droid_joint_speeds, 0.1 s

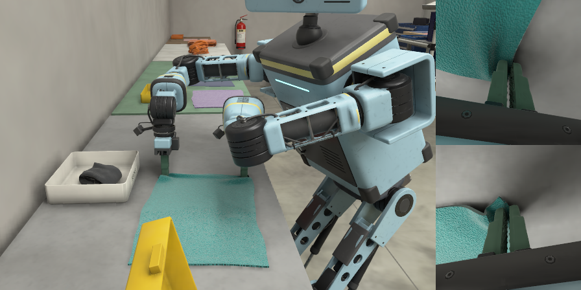R joints 113 47 -99 109 82 -74 86, 485 -203 816, 4 8 -100, -38 -92 -9, 5. L joints 103 -10 -97 109 -106 96 -83, 259 -100 817, 4 7 -100, -38 -92 -8, 5. Torso joints 385. Base. Camera 771 947 1330, -35 -87 -34, -93 38 -1

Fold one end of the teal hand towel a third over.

[0.14, -0.06, 0.07, 0.06, 0.09, -0.20, 0.09, 0.97, 0.11, 0.04, 0.16, 0.14, 0.15, 0.11, 0.06, 0.97, 0.000, 0.000, 0.000, 0.00]
